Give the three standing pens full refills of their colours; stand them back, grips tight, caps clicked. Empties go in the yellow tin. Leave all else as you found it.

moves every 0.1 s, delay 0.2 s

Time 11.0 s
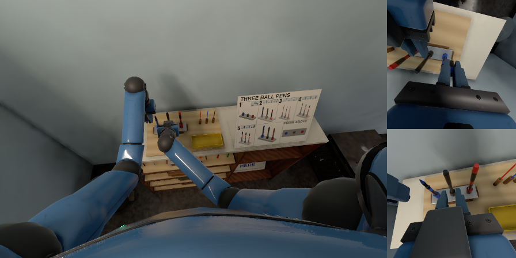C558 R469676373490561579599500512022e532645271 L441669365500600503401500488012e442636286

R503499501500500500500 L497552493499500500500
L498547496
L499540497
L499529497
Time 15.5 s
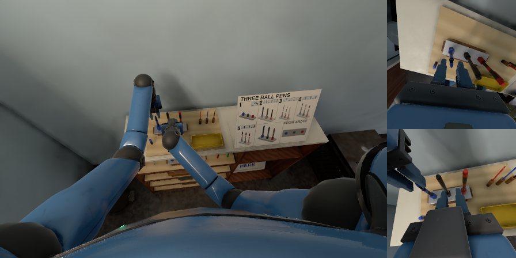C558 R471674373491562578599500511022e533645271 L448677381501600500597499525026e445625301

hold
hold
L500499500500499500474
hold
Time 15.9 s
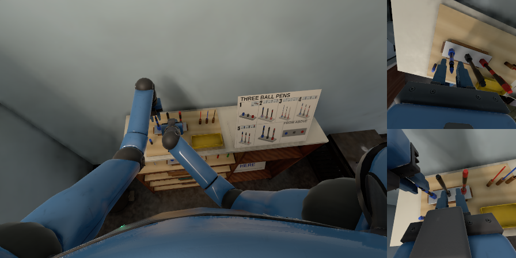C558 R471675373491562578599500511022e533645271 L448679381501600500597499525026e444626301

hold
hold
hold
hold
hold
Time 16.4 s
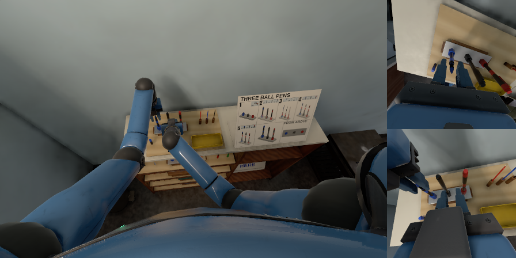C558 R471675373491562578599500511022e533645271 L448679381501600500597499525026e444626301

hold
hold
hold
L500500500500478500500
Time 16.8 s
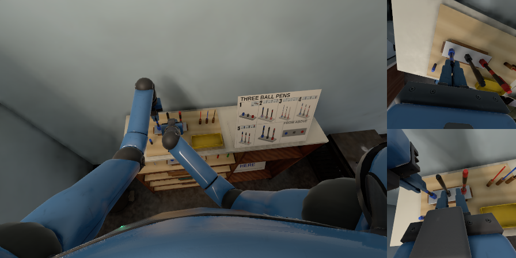C558 R471675373491562578599500511022e533645271 L448679381501600500597499525008e444626301

L500500500500455500500
L500500500499447500500
L500499499499447500500
L500499499500447500500
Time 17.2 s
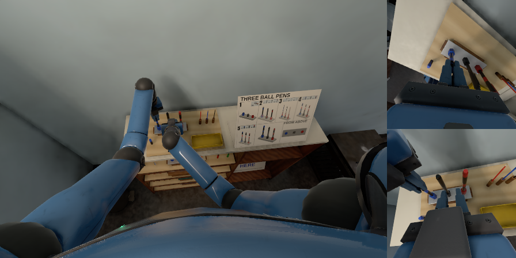C558 R471675373491562578599500511022e532645271 L448679381501600500577499564008e444625301

L500500500500446500500
L500500500499446500500
L500499500499447500500
L500500500500447500500
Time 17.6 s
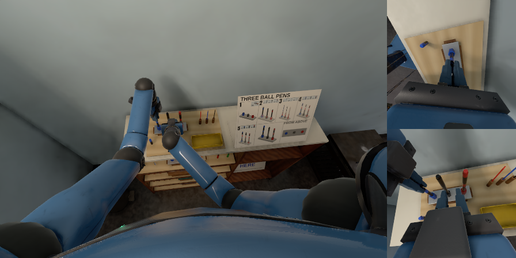C558 R471675373491562578599500511022e533645271 L448679381501600500507500600008e444625301

L500500499500446500500
L500500499499446500500
L500499500499446500500
L500499500500446500500
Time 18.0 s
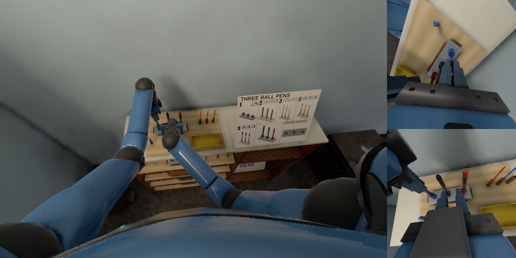C558 R471675373491562578599500511022e533645271 L448679381501600500432500573008e444626301

L501500499500447500500
L501500499499447500500
L500499500499447500500
L500500500500446500500
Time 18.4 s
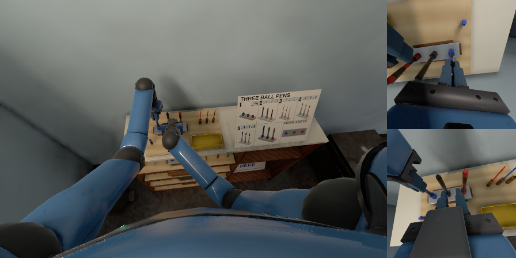C558 R471675373491562578599500511022e533645271 L448679381500600500400500501008e445625301

L500500500500446500500
L500499499500447500500
L500499499500447500500
L500500500500446500500
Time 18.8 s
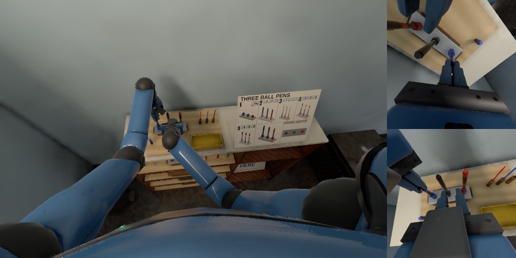C558 R471675373491562578599500511022e533645271 L448679381500600500431500428008e445625301

L500500500500446500500
L500499500500446500500
L500500499500446500500
L500500500500447500500
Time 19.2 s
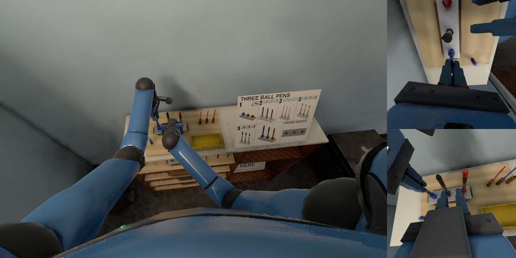C558 R471675373491562578599500511022e533645271 L448679381500600500505500400008e445625301

L500499500500447500500
L500499500500446500500
L500500500500450500510
L500500499500469500509
